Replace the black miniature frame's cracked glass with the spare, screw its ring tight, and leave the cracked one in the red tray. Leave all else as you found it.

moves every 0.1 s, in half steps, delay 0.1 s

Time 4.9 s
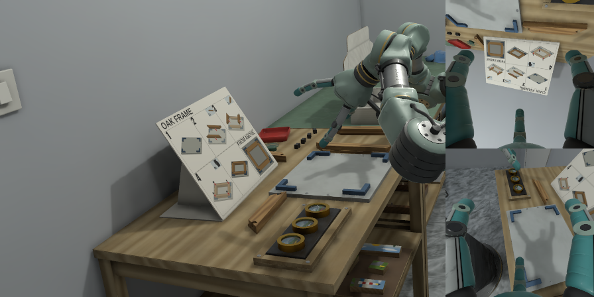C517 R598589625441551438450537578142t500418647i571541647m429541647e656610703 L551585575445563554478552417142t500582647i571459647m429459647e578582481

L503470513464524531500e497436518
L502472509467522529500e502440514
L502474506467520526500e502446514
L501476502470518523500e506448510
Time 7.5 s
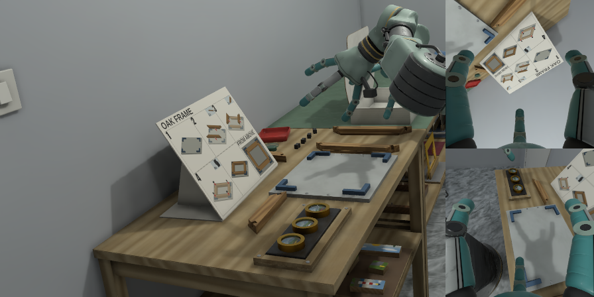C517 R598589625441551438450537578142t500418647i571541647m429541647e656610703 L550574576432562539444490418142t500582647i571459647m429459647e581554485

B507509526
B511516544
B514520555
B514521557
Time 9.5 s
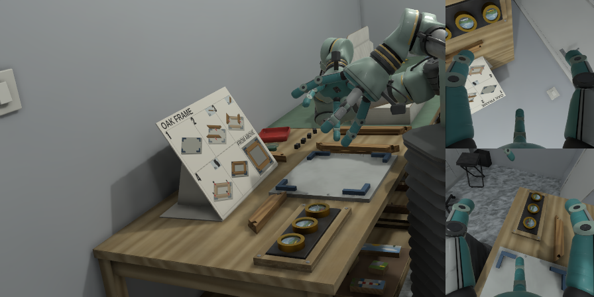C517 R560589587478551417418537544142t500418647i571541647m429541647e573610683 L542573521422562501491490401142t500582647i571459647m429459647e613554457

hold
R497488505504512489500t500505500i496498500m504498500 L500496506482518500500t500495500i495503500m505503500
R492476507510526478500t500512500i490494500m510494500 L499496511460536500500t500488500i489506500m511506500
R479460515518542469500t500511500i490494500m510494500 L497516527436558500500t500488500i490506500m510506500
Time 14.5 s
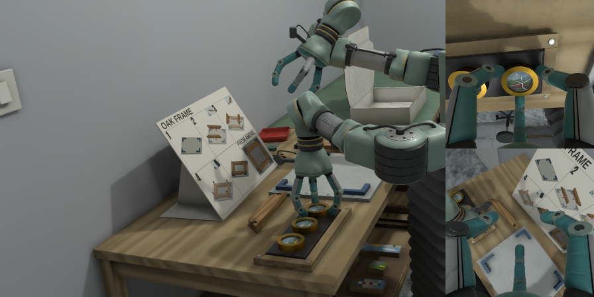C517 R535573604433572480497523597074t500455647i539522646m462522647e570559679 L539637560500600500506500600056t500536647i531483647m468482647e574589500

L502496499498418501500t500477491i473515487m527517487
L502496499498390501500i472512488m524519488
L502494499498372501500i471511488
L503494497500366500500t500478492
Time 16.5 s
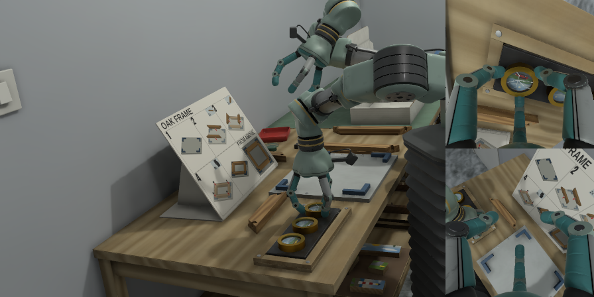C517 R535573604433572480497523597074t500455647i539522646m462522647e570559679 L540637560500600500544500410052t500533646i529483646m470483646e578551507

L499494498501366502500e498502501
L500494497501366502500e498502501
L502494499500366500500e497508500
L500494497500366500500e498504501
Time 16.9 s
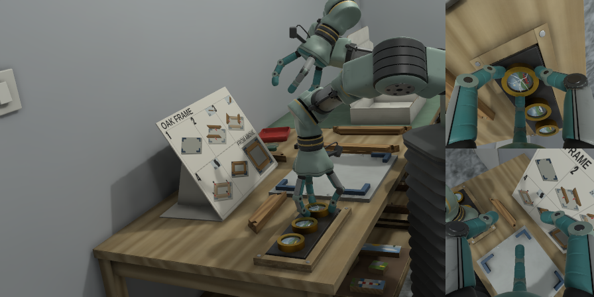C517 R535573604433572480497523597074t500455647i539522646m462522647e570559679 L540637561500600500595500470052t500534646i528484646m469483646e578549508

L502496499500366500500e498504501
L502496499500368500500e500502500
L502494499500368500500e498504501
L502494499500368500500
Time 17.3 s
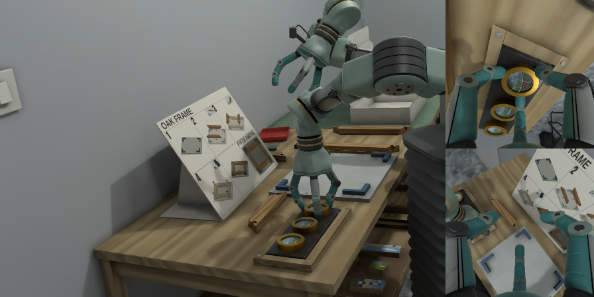C517 R535573604433572480497524597074t500455647i539522646m462522647e570559679 L540637561500600500587500549052t500534646i528483646m469483646e578549508

L503494497501366502500i475514489m526517488
L503494500500370503500
L504494499501384502500
L503494500500406500500
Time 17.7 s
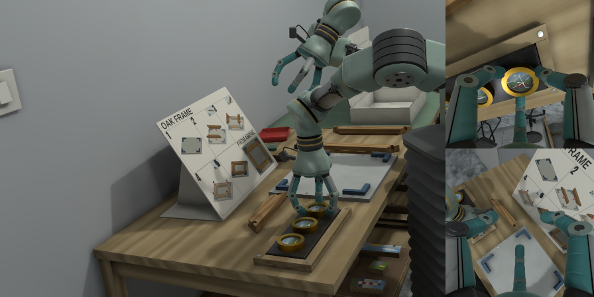C517 R535573604433572480497523597074t500455647i539522646m462522647e570559679 L539637560500600500525500597052t500534646i528483646m469483646e579545511

L502494499500442500500
hold
hold
hold
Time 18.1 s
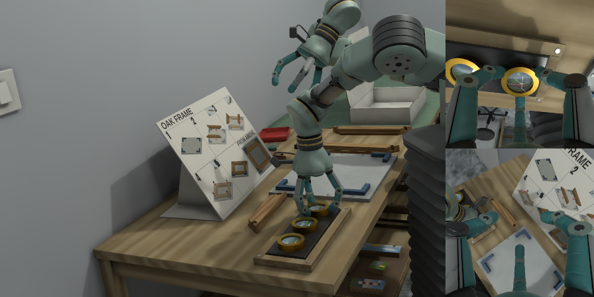C517 R535573604433572480497524597074t500455647i539522646m462522647e570559679 L539637560501600500482500598052t500534646i528483646m469483646e580540516

hold
hold
L503494500i476515488
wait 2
Lt500488496i487508495m514509495
Lt500499500i499500500m500500501
Lt500501500i501499500m499499500
Lt500503500i502499500m498499500
Lt500504500i503499500m498499500
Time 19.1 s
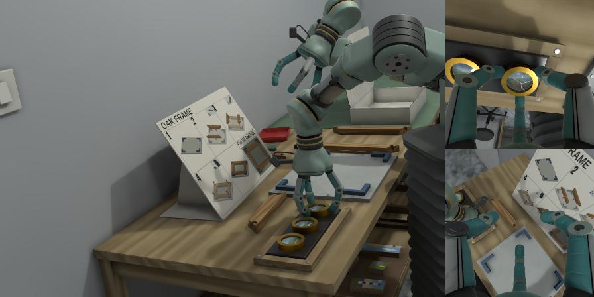C517 R535573604433572480497524597074t500455647i539522646m462522647e570559679 L539637561500600500482500598056t500535647i530482647m467481647e580540516

Lt500505500i505498500m496498500
Lm497498500
Lm499499500
Lt500501500
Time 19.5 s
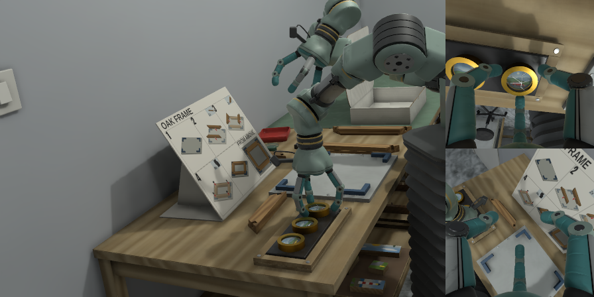C517 R535573604433572480497524597074t500455647i539522646m462522647e570559679 L539636561500600500482500598066t500540647i535480647m464480647e581540516

hold
L503496497500510500500
L503496497500532500500
L503498497500564500500
L503500500500596500500
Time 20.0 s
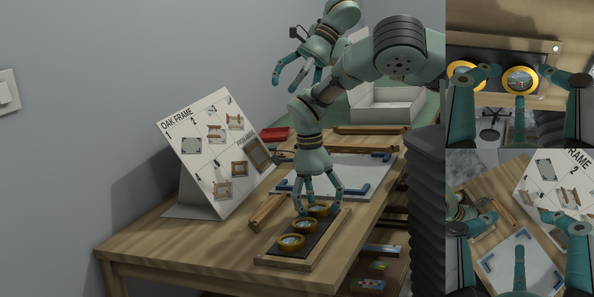C517 R535573604433572480497524597074t500455647i539522646m462522647e570559679 L539636560500600500493500600066t500541647i535480647m464480647e580541515

L503500500500616500500
L502498499500626500500
L503498497500628500500
L503498497500630500500
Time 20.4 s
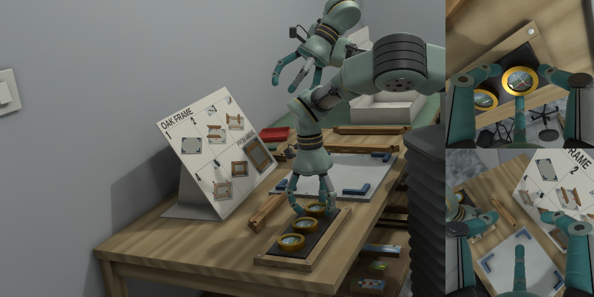C517 R535573604433572480497524597074t500455647i539522646m462522647e570559679 L539636561500600500559500581066t500541647i535480647m464480647e578548509

L504498499500630500500
L503498500500630500500
L502498499500630500500
L502498499500630500500
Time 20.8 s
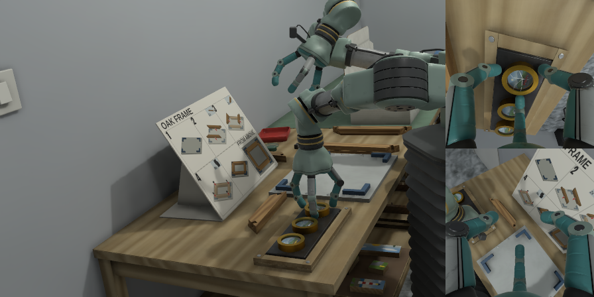C517 R535573604433572480497524597074t500455647i539522646m462522647e570559679 L540636561500600500599500515066t500541647i535480647m464480647e577556504

L502498499500630500500
L503498500500630500500
L503498500499630498500
L503498500500630500500
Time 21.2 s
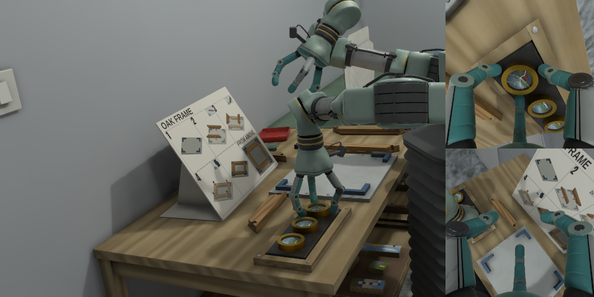C517 R535573604433572480497524597074t500455647i539522646m462522647e570559679 L539636561500600500580500440066t500541647i535480647m464480647e575565500

L503498497500630500500
L503498497500630500500
L504498499500630500500
L503498500500630500500e494556502
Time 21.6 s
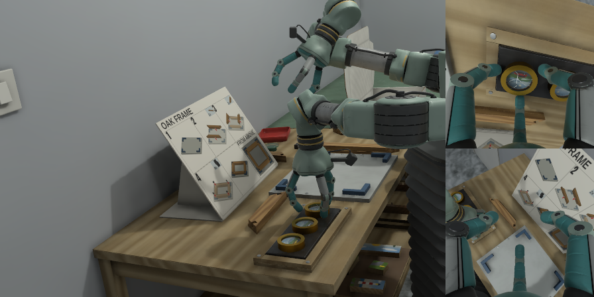C517 R535573604433572480497524597074t500455647i539522646m462522647e570559679 L540636560500600500513500401066t500541647i535480647m464480647e575573499

L503498500500630500500
L502498499500630500500
L503498500500630500500
L503498500500630500500
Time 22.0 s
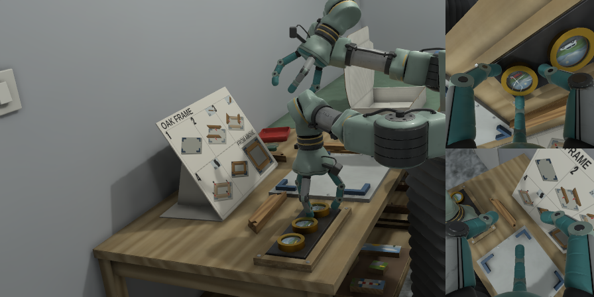C517 R535573604433572480497524597074t500455647i539522646m462522647e570559679 L540636560500600500439500421066t500541647i535480647m464480647e574581499

L503498500500630500500
L503498500500630500500e497552515
L503498500500630500500
L503498500500630500500
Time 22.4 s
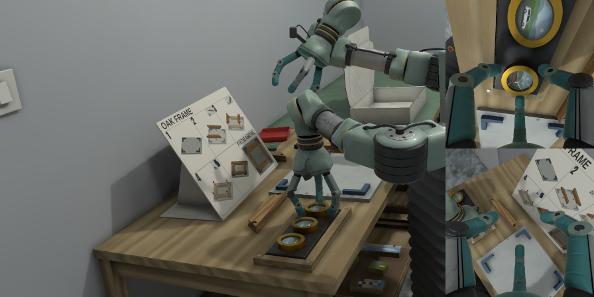C517 R535573604433572480497524597074t500455647i539522646m462522647e570559679 L540636561500600500401500488066t500541647i535480647m464480647e574589500

L502498499500630500500
L502498499500630500500e500532513
L502498499500630500500e501520507
L502498499500630500500e500508506
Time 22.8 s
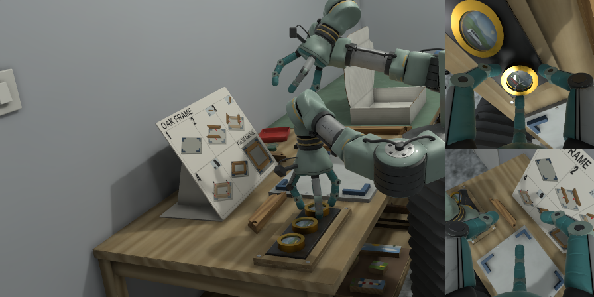C517 R535572604433572480497524597074t500455647i539522646m462522647e570559679 L539636561500600500422500563066t500541647i535480647m464480647e574596502

L503498500502620499500
L504498499502604499500
L504498499500574500500
L502496499501540502500
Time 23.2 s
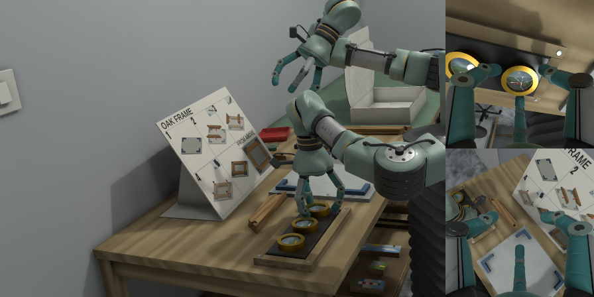C517 R535572604433572480497524597074t500455647i539522646m462522647e570559679 L540636560501600500481500598066t500541647i535480647m464480647e574598503

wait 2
L503498500500500500500
hold
Lt500495500i496503500m505503500
hold
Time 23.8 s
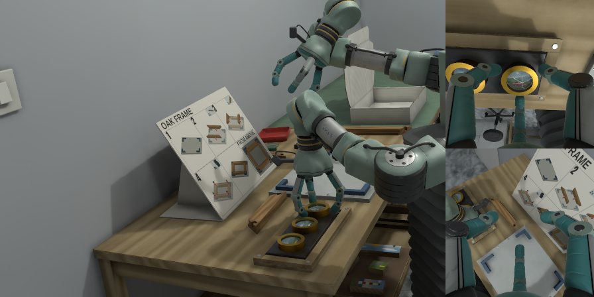C517 R535573604433572480497524597074t500455647i539522646m462522647e570559679 L540636561500600500493500600066t500541647i535480647m464480647e574600504

Lt500495500i496503500m505503500
Lt500495500i495502500m505503500
Lt500498500i499500500m505503500
Lt500493498i490506497m510506497
Lt500484495i479512492m520512492
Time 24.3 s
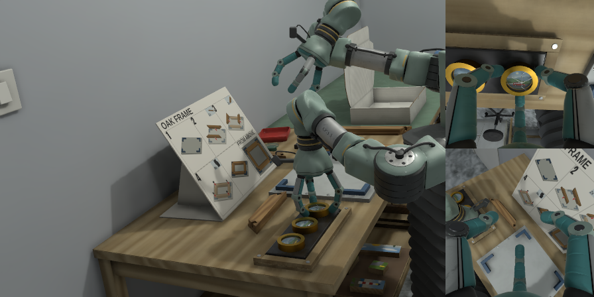C517 R535573604433572480497524597074t500455647i539522646m462522647e570559679 L540636561500600500492500600054t500535647i531482647m470483647e574600504

Lt500478491i471517486m528516485
L502496499500488500500i472516487m528515486
L502496499500466500500t500479492m527515487
L502494499498434501500
L502494499498402501500
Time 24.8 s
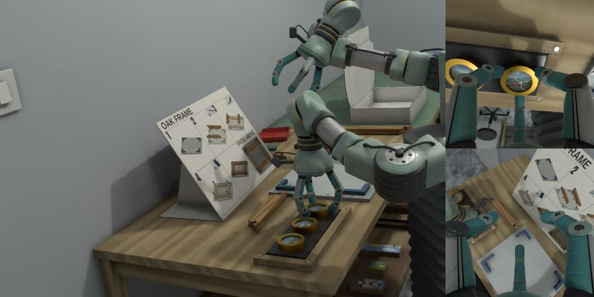C517 R535573604433572480497524597074t500455647i539522646m462522647e570559679 L540637561500600500481500598052t500533646i530483646m471483646e574599503

L502494499498378501500
L503494497500368500500
L503494497500366500500e499458490
L502494499501366502500
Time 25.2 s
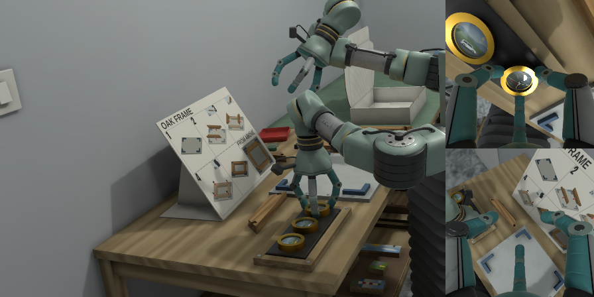C517 R535573604433572480497524597074t500455647i539522646m462522647e570559679 L540636561500600500421501561052t500533646i530483646m471483646e574592501

L502494499500366503500
L502494499500366500500
L502494499500366500500
L502494499500364500500
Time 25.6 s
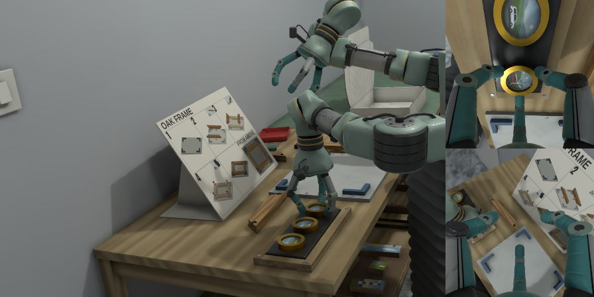C517 R535573604433572480497523597074t500455647i539522646m462522647e570559679 L540636561500600500401500485052t500533646i530483646m471483646e574584499

L502494499498366501500
L503494500500366500500
L503494500500366500500
L503494500500366500500
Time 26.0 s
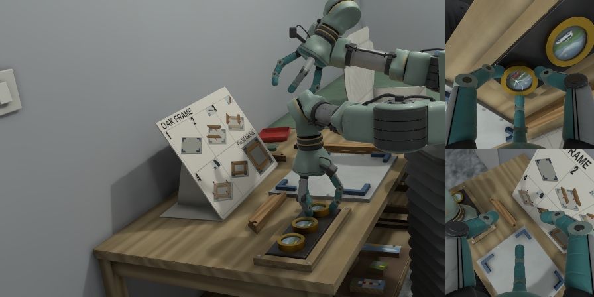C517 R535573604433572480497523597074t500455647i539522646m462522647e570559679 L539636561500600500444500417052t500534646i530483646m471483646e574575499

L503494500500366500500e504460507
L503494500500366500500
L503494500500364500500
L503494500500364500500
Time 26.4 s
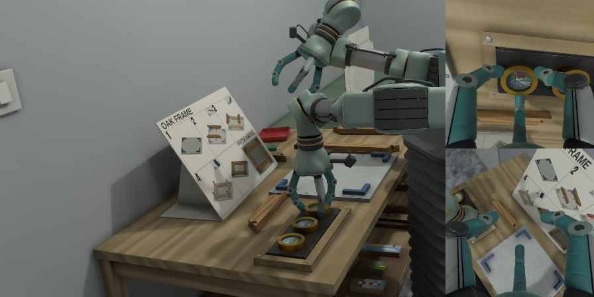C517 R535572604433572480497523597074t500455647i539522646m462522647e570559679 L540636560500600500522500402052t500534646i530483646m471483646e575567500

L502494499498366501500
L502492499498366501500
L500492500500366500500
L500492500500366500500
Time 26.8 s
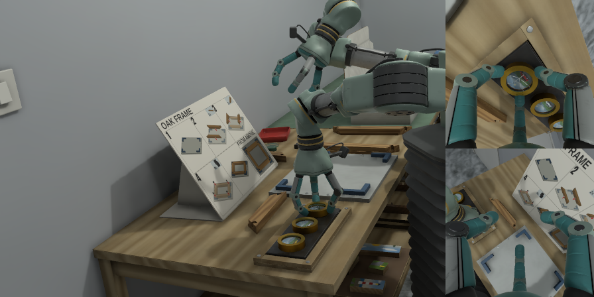C517 R535573604433572480497523597074t500455647i539522646m462522647e570559679 L540636560500600500586500450052t500534646i530483646m471483646e576558503

L500494500501366502500
L500494500500366503500e507466523
L500494500500366500500e505480515
L500494500500366500500e499496508
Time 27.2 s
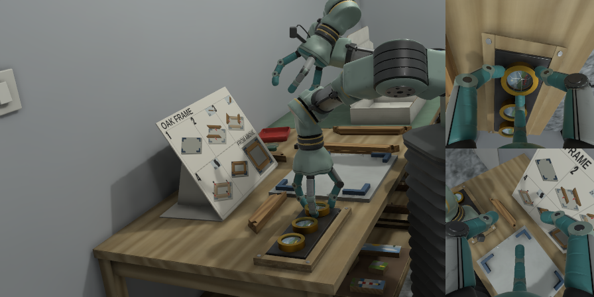C517 R535573604433572480497523597074t500455647i539522646m462522647e570559679 L540636560500600500596500528052t500534646i530483646m471484646e578550507

L500492500500366500500e500496506
L500492500498366501500e503484516
L500492500500374500500i474516487e507472526
L500494500501392502500
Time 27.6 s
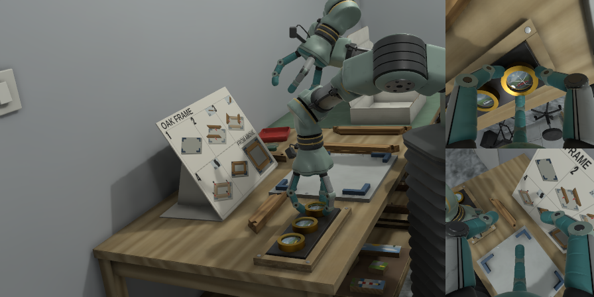C517 R535573604433572480497523597074t500455647i539522646m462522647e570559679 L540636560501600500545500589052t500534646i530483646m471484646e578548509

L500492500501422502500
L500490500
L500488500500484500500
L503488497
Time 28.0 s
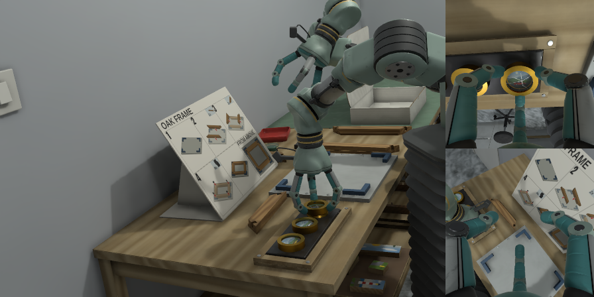C517 R535572604433572480497524597074t500455647i539522646m462522647e570559679 L539635561500600500503500600052t500534646i530483646m471484646e580542513

L503488497
hold
hold
hold
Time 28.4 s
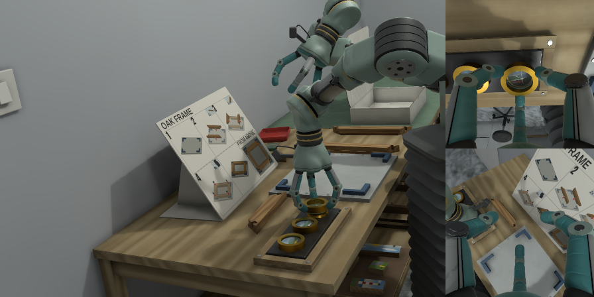C517 R535573604433572480497524597074t500455647i539522646m462522647e570559679 L540634561500600500502500600052t500534646i530483646m471484646e580542513

hold
hold
Li474517487
L503500497
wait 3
